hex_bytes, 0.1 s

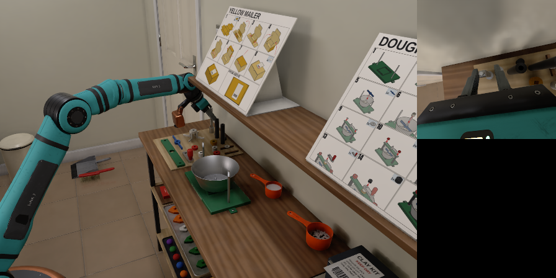R 1 628 1489, 53 82 23, 40 0 -92, 34. Base. Camera 722, -1 45 89, 100 2 0

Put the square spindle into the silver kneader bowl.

7FD7F87FB7F38127F6FF3800800800
